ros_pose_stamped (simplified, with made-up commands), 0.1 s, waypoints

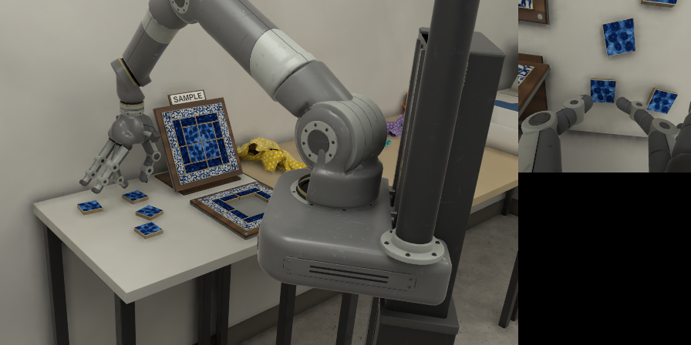R 580 -411 864, 0 0 -100, 58 82 0, 36, tips 0 -31 176, 30 125 157, 0 29 178, -30 123 158. Base. Camera 53 917 1482, 14 -91 -39, -98 -17 6
pose: {position: {x: 0.5798, y: -0.4107, z: 0.8637}, orientation: {x: -0.303, y: -0.953, z: 0.000, w: 0.001}}
gripper: {position: 0.0359}
thumb: {thumb_x: 0.0000, thumb_y: -0.0305, thumb_z: 0.1759}
index: {index_x: 0.0303, index_y: 0.1250, index_z: 0.1566}
middle: {middle_x: 0.0000, middle_y: 0.0287, middle_z: 0.1783}
ring: {ring_x: -0.0303, ring_y: 0.1232, ring_z: 0.1584}
base: {forward: 0.0000, left: 0.0000, turn_left: 0.000}

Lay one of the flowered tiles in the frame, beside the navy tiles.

pose: {position: {x: 0.5808, y: -0.4107, z: 0.8556}, orientation: {x: -0.302, y: -0.953, z: 0.003, w: 0.000}}
gripper: {position: 0.0361}
thumb: {thumb_x: 0.0000, thumb_y: -0.0304, thumb_z: 0.1760}
index: {index_x: 0.0303, index_y: 0.1243, index_z: 0.1573}
middle: {middle_x: 0.0000, middle_y: 0.0284, middle_z: 0.1783}
ring: {ring_x: -0.0303, ring_y: 0.1253, ring_z: 0.1564}
base: {forward: 0.0005, left: 0.0000, turn_left: 0.000}
